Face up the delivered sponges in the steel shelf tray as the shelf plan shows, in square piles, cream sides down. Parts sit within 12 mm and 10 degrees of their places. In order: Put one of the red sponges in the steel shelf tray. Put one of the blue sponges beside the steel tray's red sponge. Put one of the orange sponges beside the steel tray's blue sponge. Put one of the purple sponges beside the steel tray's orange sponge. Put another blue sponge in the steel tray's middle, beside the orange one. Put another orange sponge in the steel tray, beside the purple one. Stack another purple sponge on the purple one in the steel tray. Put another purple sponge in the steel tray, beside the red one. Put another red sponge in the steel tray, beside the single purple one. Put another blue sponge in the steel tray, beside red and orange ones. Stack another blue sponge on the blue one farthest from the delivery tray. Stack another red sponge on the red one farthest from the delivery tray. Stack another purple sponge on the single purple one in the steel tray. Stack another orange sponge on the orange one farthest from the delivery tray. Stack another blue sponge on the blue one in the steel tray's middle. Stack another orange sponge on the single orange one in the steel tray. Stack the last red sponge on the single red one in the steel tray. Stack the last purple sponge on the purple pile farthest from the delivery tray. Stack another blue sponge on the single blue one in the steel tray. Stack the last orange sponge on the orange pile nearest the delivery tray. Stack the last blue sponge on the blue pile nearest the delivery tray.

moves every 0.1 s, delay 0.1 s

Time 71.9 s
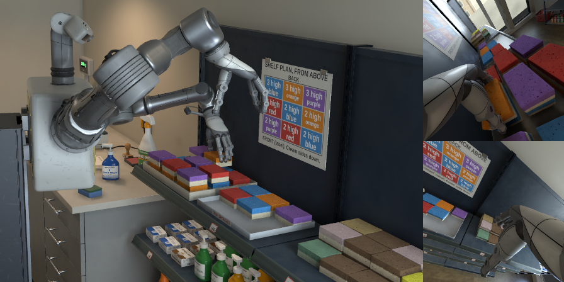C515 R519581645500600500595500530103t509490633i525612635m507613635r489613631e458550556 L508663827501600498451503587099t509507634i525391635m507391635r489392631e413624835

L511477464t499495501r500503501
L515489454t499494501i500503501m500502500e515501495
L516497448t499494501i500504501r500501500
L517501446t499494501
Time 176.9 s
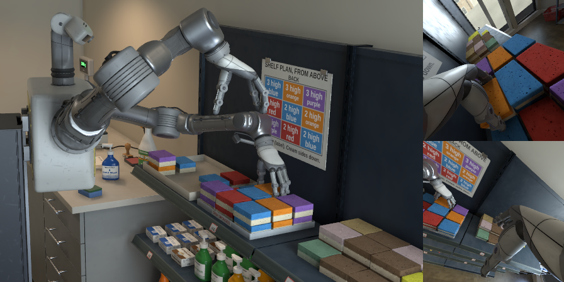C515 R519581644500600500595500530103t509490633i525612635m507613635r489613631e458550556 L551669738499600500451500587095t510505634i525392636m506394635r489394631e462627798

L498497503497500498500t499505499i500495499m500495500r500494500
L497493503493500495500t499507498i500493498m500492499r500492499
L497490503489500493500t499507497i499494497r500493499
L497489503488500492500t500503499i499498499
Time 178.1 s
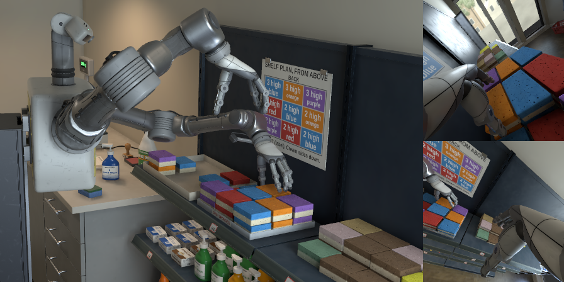C515 R519581644500600500595500530103t509490633i525612635m507613635r489613631e458550556 L553663735510598482452521586104t509512632i525390636m506386634r489385631e458631802

L485494528502501501500
L481499539503501502500
L478503545504500502500
L476504547504501502500
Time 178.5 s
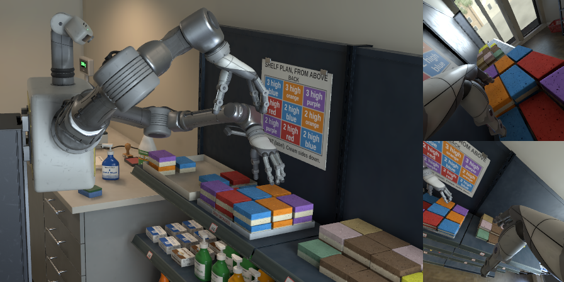C515 R519581644500600500595500530103t509490633i525612635m507613635r489613631e458550556 L546661748509599485453517587104t509512632i524390636m506386634r489385631e453629809

L475505548504501502500
L476504548504501502500
L476505548505501503500
L476505548505501503500
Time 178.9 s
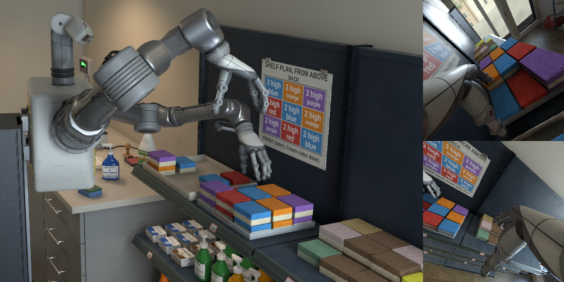C515 R519581644500600500595500530103t509490633i525612635m507613635r489613631e458550556 L538663766507599490454512588104t509512632i524390636m506386634r489385631e442628819

L476505548505500502500e478490518
L476505548504500502500
L478505544504501502500
L481505537504501502500
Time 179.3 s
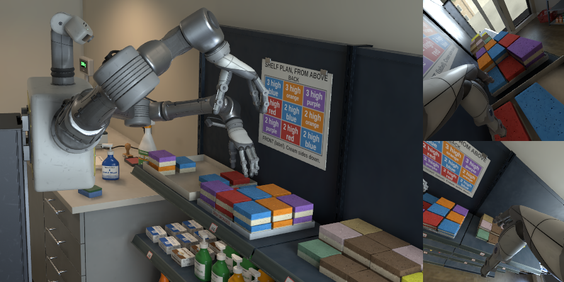C515 R519581645500600500595500530103t509490633i525612635m507613635r489613631e458550556 L528665788504600497454504589104t509512632i524390636m506386634r489385631e432625827

L486504528
L491504517502500501500
L494502509
hold
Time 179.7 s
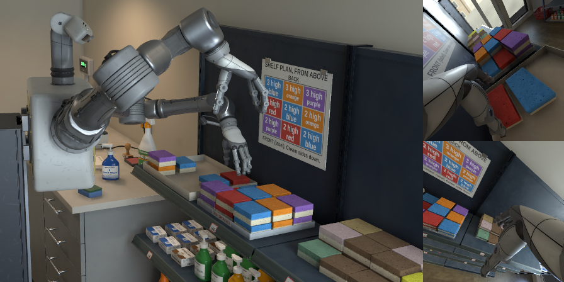C515 R519581645500600500595500530103t509490633i525612635m507613635r489613631e458550556 L523667799503600501455501589104t509512632i524390636m506386634r489385631e427623830

hold
L499499499
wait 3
L499499499
hold
L499499499
hold
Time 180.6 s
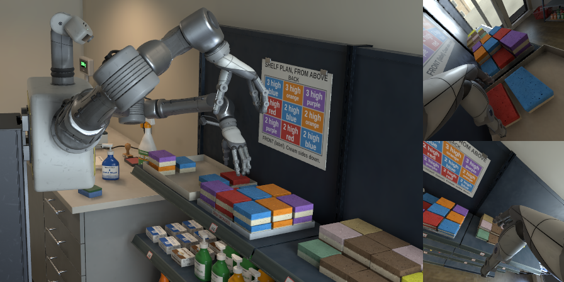C515 R519581645500600500595500530103t509490633i525612635m507613635r489613631e458550556 L523668799503600501455500589104t509512632i524390636m506386634r489385631e426623830

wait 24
L499503499t500498501i500498499m500502501r500502501
L500506499t500501499i500494497m500498499r500498499
L499510499500500501500t500503498i500492496m500496498r500497498
L499513500t500499500i501497499m500502500r500502500
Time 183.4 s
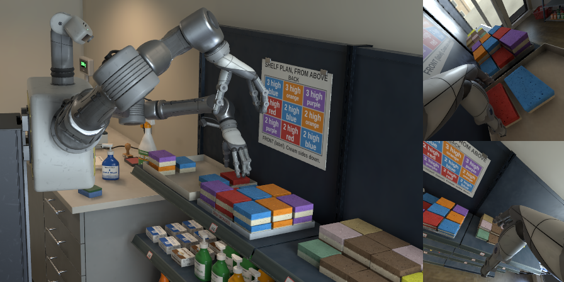C515 R519581645500600500595500530103t509490633i525612635m507613635r489613631e458550556 L523669799503600501455500589104t509512632i524390636m506385634r489385630e427624830

L499517500t500497502m500504502
L499518500t500500501i501501500m500501501r500501501
L498513500t500498501i500502500m500502501r500502501
L498508500t500499500i500497499m500505500r500505501
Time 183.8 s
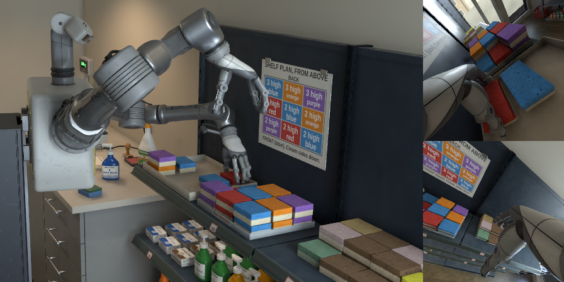C515 R519581645500600500595500530103t509490633i525612635m507613635r489613631e458550556 L523676799502600501455500589104t508513632i525390636m506387635r489386631e427627829

L498505500m500505500r500504501
L499505500m500504500r500504500
Lt500494502i500501501m500499501r500503500
Lt500491503i500504502m500500501
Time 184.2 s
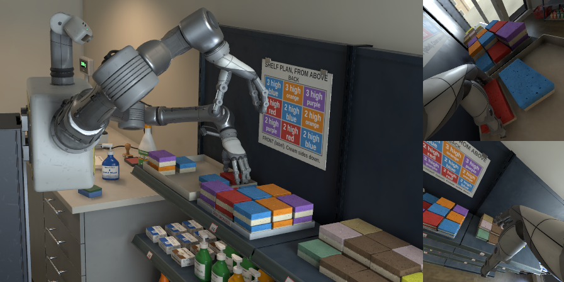C515 R518581644500600500595500530103t509490633i525612635m507613635r489613631e458550556 L523677799502600501455500589104t508513632i525389635m506391635r489391632e427628828

L498494500t500492502
L498485499t500489503i500507502m500504500r500504500
L498471497t500491503
L499461493t500491502i499506501
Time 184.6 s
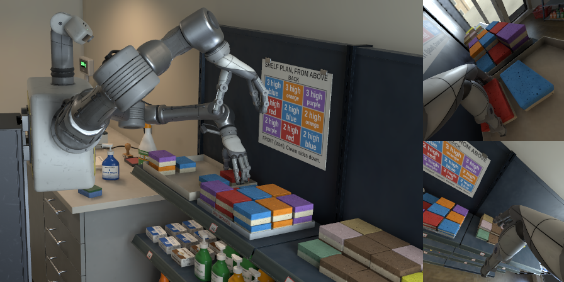C515 R519581645500600500595500530103t509490633i525612635m507613635r489613631e458550556 L523674799502600501455500589103t509511633i525390636m506393636r489395631e427627829

L498461480500499499500t500490503r500501500e505482504
L497468465500499500500t500489503
L497478452500499500500
L497486446
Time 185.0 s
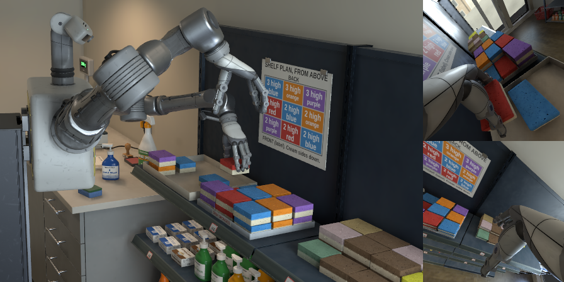C515 R518581645500600500595500530103t509490633i525612635m507613635r489613631e458550556 L523660789502600502454499589101t509511633i525392636m506394636r489396631e428621830

L497491443499499500500t500491502r500501500
L496491445499499500500t500492502
L496492450499499500500t499493502
L497494458t499494502i500501500
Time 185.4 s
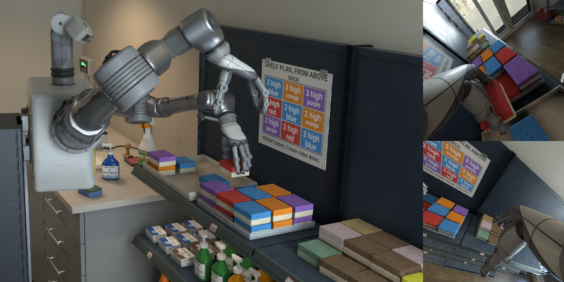C515 R519581644500600500595500530103t509490633i525612635m507613635r489613631e458550556 L521656766502600502452499588097t509508634i525395637m506394636r489397631e433622827

L497497471t499493502
L497500483t499493502
L498501492t499494502
Lt499494502
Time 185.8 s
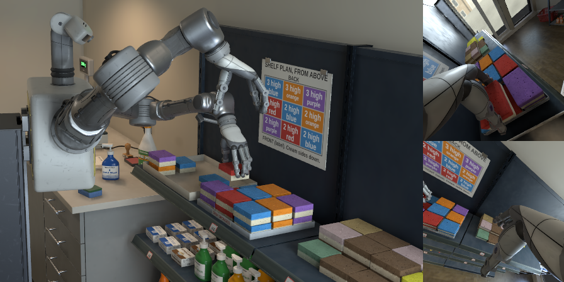C515 R519581644500600500595500530103t509490633i525612635m507613635r489613631e458550556 L521656755502600501452500588096t509507634i525395637m506394636r489397631e438624824

Lt498495501
Lt498495501r500501500
Lt498495501
Lt498494501
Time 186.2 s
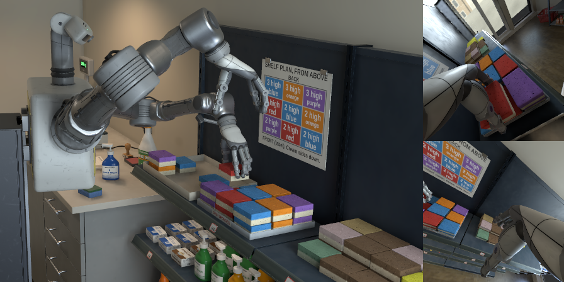C515 R519581645500600500595500530103t509490633i525612635m507613635r489613631e458550556 L521656755502600501452500588095t509507634i525397637m506394636r489397631e438624824

Lt498495501
L498499501t498496501
Lt497496501
Lt497495501
Lt497495501
Lt497495501
L499500501499499501500t497496501
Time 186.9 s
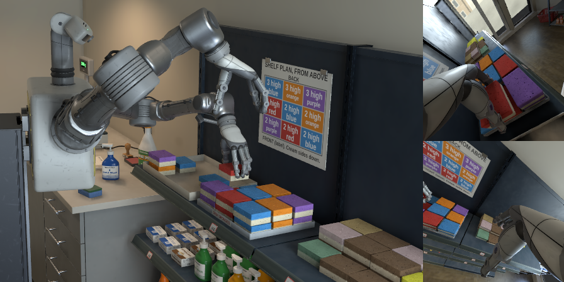C515 R519581644500600500595500530103t509490633i525612635m507613635r489613631e458550556 L521656755502600501452500588094t509506634i524397637m506394636r489398631e438624824

L499502501496499503500t497496500i501499499
L499509500495500504500t496496500
L499519500t496497500
L498524500t496497500
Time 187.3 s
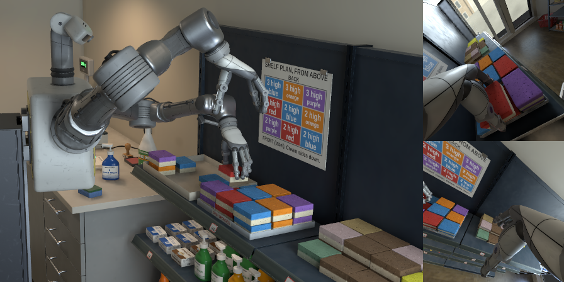C515 R519581644500600500595500530103t509490633i525612635m507613635r489613631e458550556 L521658755498600496452502587092t510505634i525398638m506394636r489398631e438625823

L496522499t496496501
L495515498t498498500i500499500
L496509499t500499500
L497504499t500500499m500499500r500499500
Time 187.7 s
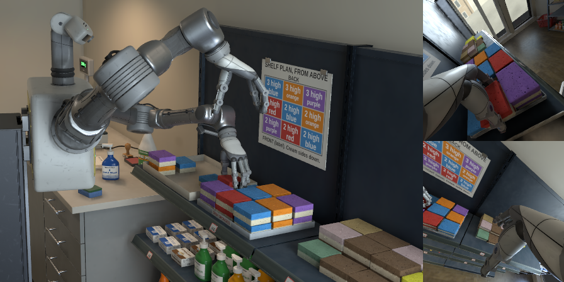C515 R519581645500600500595500530103t509490633i525612635m507613635r489613631e458550556 L520667754498600496452502587092t509505634i525398638m506394636r489398631e436630822

L498502500t500502500i500499500
Lt500502500i500498500m500498500r500498500
L498499502t500502500i500498499m500498500r500498500
L497497502498500498500t500503499i500495498m500496500r500496500
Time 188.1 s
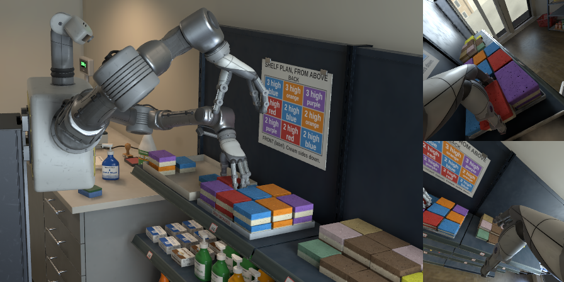C515 R519581644500600500595500530103t509490633i525612635m507613635r489613631e458550556 L520668754498600496452502587096t509507634i525396637m506393636r489396631e436631822

L497495503494500495500
L497494503491500492500i500497499
L498493503489499491500t500502499i500496499m500495499r500495500
L500494500491499493500t500502499i500495498r500492499
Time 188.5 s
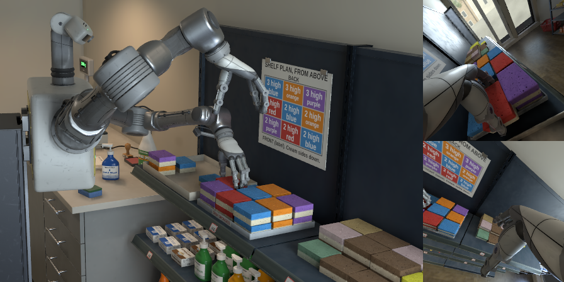C515 R519581644500600500595500530103t509490633i525612635m507613635r489613631e458550556 L519666755506599488452513587103t509510633i525392636m506390636r489393631e431633824

L503497494
L505499489499500499500m500499499
L506500488i499498500
L505499490
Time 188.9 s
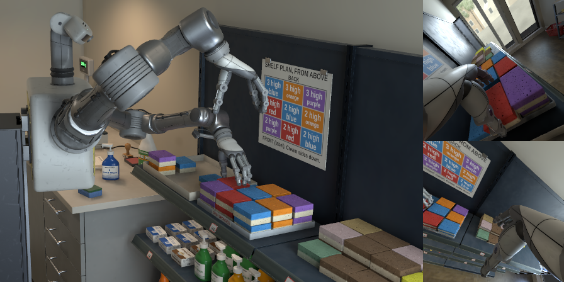C515 R519581645500600500595500530103t509490633i525612635m507613635r489613631e458550556 L521665752510598482452521585104t509512632i525387634m506386635r489385630e429636824

L502498494
L499494498
L498489501
L493487507
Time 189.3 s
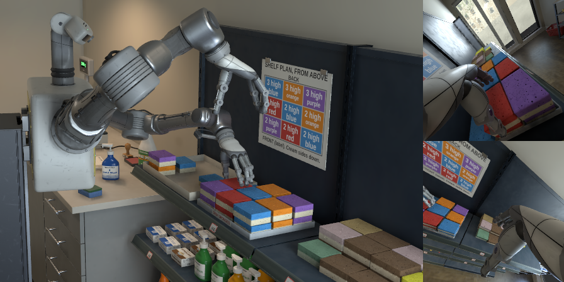C515 R519581644500600500595500530103t509490633i525612635m507613635r489613631e458550556 L523664750510598482452521585104t509512632i525386634m506386634r489385630e432636822

L485488517501500500500
L476492527502500501500
L469496536502500502500
L464498541502500502500
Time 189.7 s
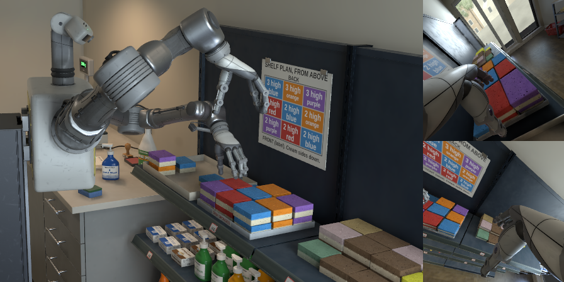C515 R519581644500600500595500530103t509490633i525612635m507613635r489613631e458550556 L516660758510598484452519586104t509512632i524386634m506385634r489385630e426632827

L463498543503500502500
L463499543503500502500
L463499543503500502500
L463499542503500502500e460477514
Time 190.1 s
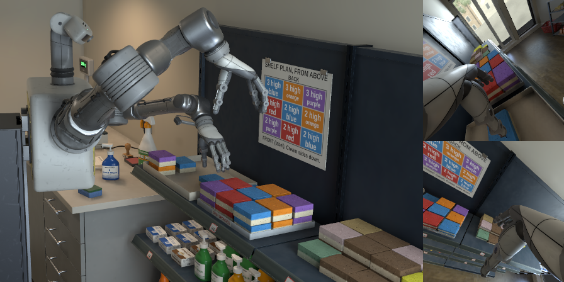C515 R518581645500600500595500530103t509490633i525612635m507613635r489613631e458550556 L502659776508599487451515586104t509512632i524386634m506385634r489385630e410626835

L464499542503500503500
L464499542503500503500
L463499542
L463499542503500502500
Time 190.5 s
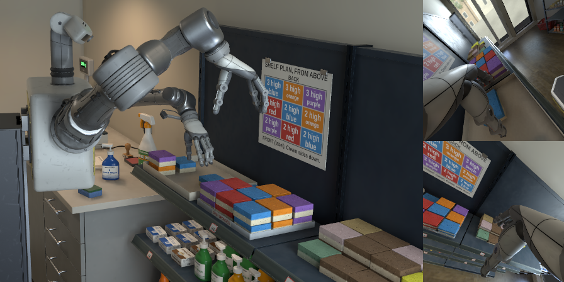C515 R519581645500600500595500530103t509490633i525612635m507613635r489613631e458550556 L488659793506599491451511587104t509512632i524386634m506385634r489385630e392617841

L463499543503500503500
L463498543503500503500
L464498542503500503500
L464499542503500502500e473470498
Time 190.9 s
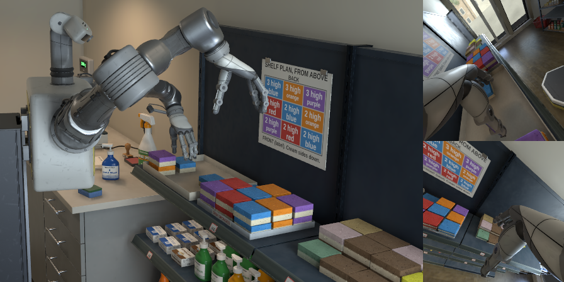C515 R518581645500600500595500530103t509490633i525612635m507613635r489613631e458550556 L473659811504600495451507587104t509512632i524386634m506385634r489385630e376606842

L463499542503500502500
L465499539503500503500
L470499534
L477499526502500502500
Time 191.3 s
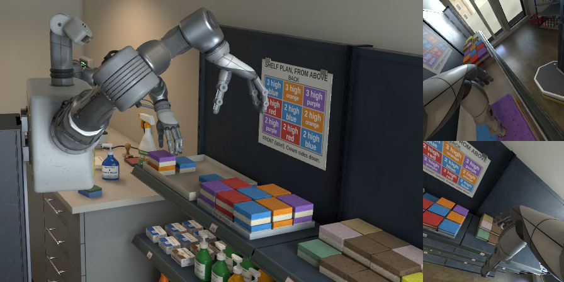C515 R518581645500600500595500530103t509490633i525612635m507613635r489613631e458550557 L459658828501600498451502587104t509512632i524386634m506385634r489385630e365594841

L484500517
L490500509
hold
hold
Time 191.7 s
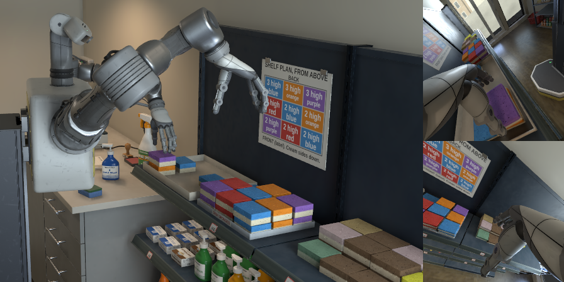C515 R518581645500600500595500530103t509490633i525612635m507613635r489613631e458550557 L454659835501600500450501587104t509512632i524386634m506385634r489385630e362588840

hold
hold
hold
L499499498
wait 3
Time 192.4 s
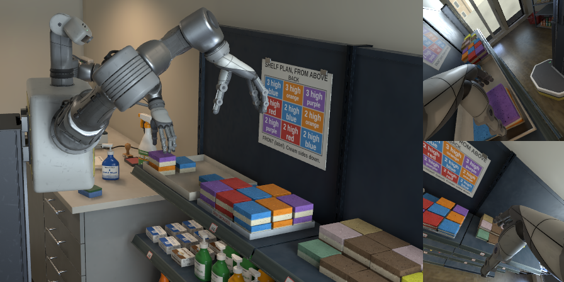C515 R518581645500600500595500530103t509490633i525612635m507613635r489613631e458550557 L454659834500600500451500587104t509512632i524386634m506385634r489385630e362588840

L499508499
L499517499t500499501i500502501m500501501r500502501
L499521499i500501500m501500500
L499520499t500494501i500504501m500502500r500506501
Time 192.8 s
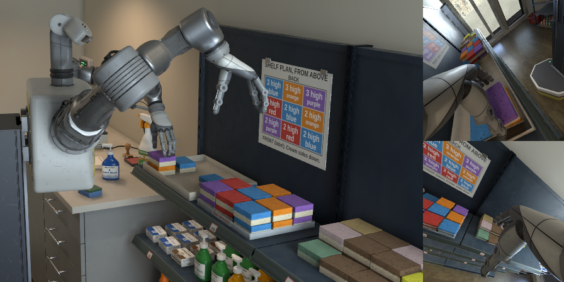C515 R518581645500600500595500530103t509490633i525612635m507613635r489613631e458550557 L454662834500600500451500587104t509512632i524386634m506386634r489385631e362591840

L499514499t500497501m500503501r500502500
L499508498t500501500i501499500m500504501r500504500
L498504499501500500500i501498500
L498503499t500497501m500501500r500503500
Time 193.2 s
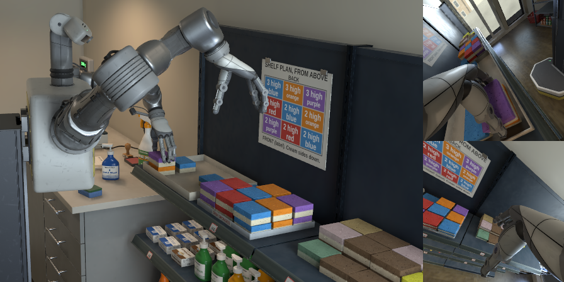C515 R518581645500600500595500530103t509490633i525612635m507613635r489613631e458550557 L454668834500600499451501587104t508513632i525390636m507389635r489391631e363596840

Lt500492502i500502501m500501500r500502500
L499499499t500491502i499504501m500501500
L499493499t500492502i499506502m500502500
L500485498t500492502m500503500r500502500
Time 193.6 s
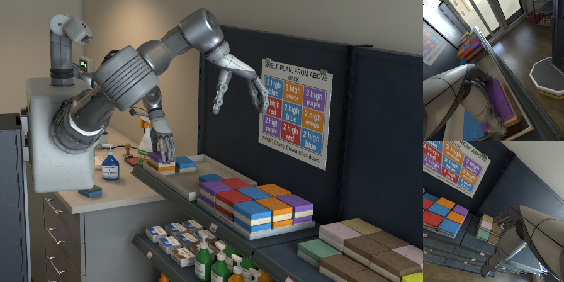C515 R519581645500600500595500530103t509490633i525612635m507613635r489613631e458550557 L454669834500600500451500587104t509510633i525389635m507391635r489392631e362596840

L505475493t500492502i500506501m500503500
L512469485t500493502e507487501
L522474474t500494502r500502500
L531484464t499494501r500503501
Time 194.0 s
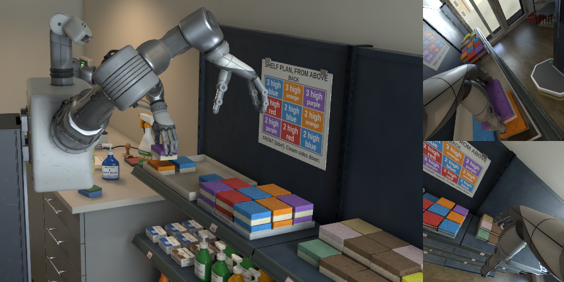C515 R518581645500600500595500530103t509490633i525612635m507613635r489613631e458550557 L457659831500600500451500587099t509508634i525393636m507393635r489393631e363591840

L537493459t499494501i500502500
L539495458t499494502i500502501
L539496457t499494502r500501500
L538496457t499495501
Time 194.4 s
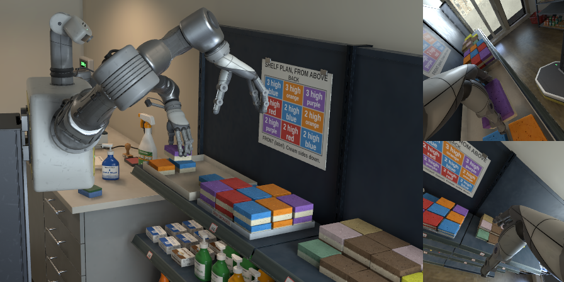C515 R519581645500600500595500530103t509490633i525612635m507613635r489613631e458550557 L472656814499600500451499587098t509507634i525392636m507393635r489394632e374601842

L537496456t499496501i500504501
L538497456t498496501
L538497456t498496500m500501500r500502500
L538497457t498495501r500501500
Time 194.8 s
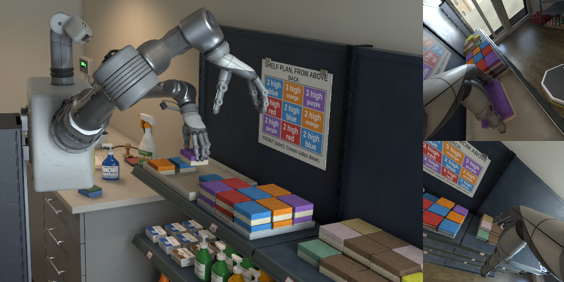C515 R518581645500600500595500530103t509490633i525612635m507613635r489613631e458550556 L486655799499600500451499587096t509506634i525394637m507394635r489394631e392612842

L538497458t498495500
L538497457t498496500i500503500r500501500
L538497457t498496500
L538497457t498496500i500503500m500501500
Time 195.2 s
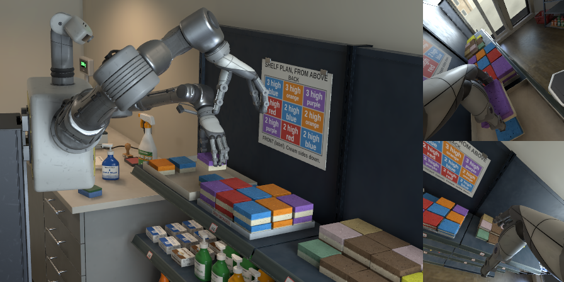C515 R519581645500600500595500530103t509490633i525612635m507613635r489613631e458550556 L502654781499600500451499587093t510504634i525394637m507394635r489395631e413619836

L537497458t498496500i500503500m500502500
L537497458t498497500i500501500
L538498458t498498500
L538498458t499499500
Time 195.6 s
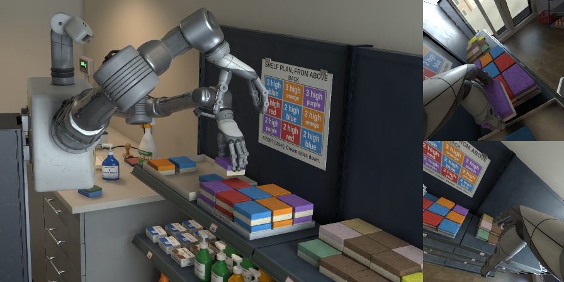C515 R519581645500600500595500530103t509490633i525612635m507613635r489613631e458550556 L520653761499600501451499587091t510503634i525396636m507395635r489395631e433623827

L538498459t499500500i500500499m500499500
L538497458500501499500t499500500m500499500
L538497458t499500500m500501500
L538497458t500499500
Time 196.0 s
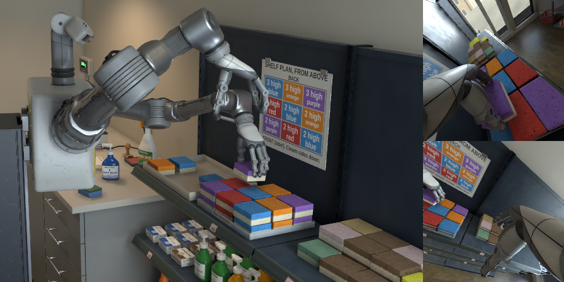C515 R519581644500600500595500530103t509490633i525612635m507613635r489613631e458550556 L536652744499600501452499587093t510504634i525396635m507395635r489395631e452623813

L537498459
L537498459
L537498460
L537498461
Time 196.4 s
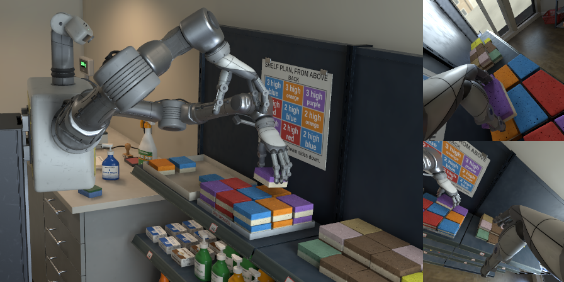C515 R519581644500600500595500530103t509490633i525612635m507613635r489613631e458550556 L552651726499600501452499588093t510505634i525396635m507395635r489395631e467619795

L533501464
L527503470i500499500
L517506481
L508508491
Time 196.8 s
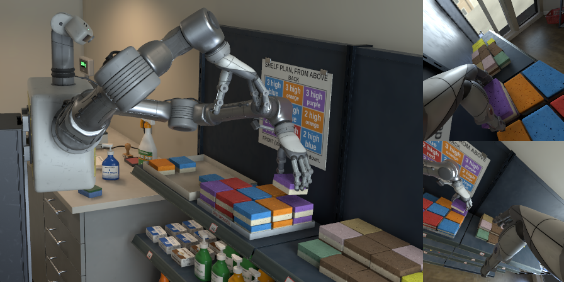C515 R519581644500600500595500530103t509490633i525612635m507613635r489613631e458550556 L565651711499600501452499588093t510504634i525395635m507395635r489395631e477614776

L502507499t500499500
hold
hold
hold
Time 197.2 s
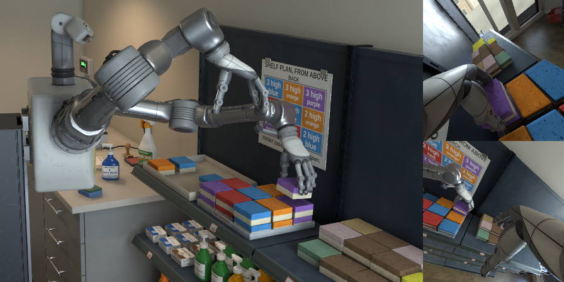C515 R519581645500600500595500530103t509490633i525612635m507613635r489613631e458550557 L566653710500600501452499587093t510504634i525395635m507395635r489395631e478615772

L498499500
hold
hold
L497499502
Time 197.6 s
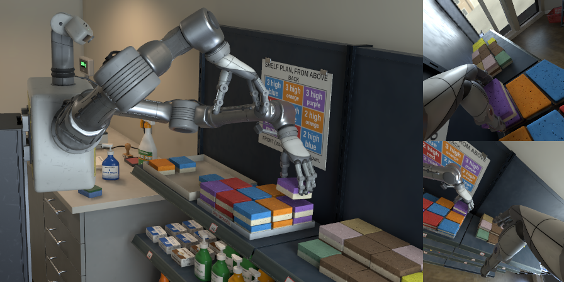C515 R519581644500600500595500530103t509490633i525612635m507613635r489613631e458550556 L566653710500600501451499587093t510504634i525395635m507395635r489395631e478615772

hold
hold
hold
hold
L499501501499499498500e500500501
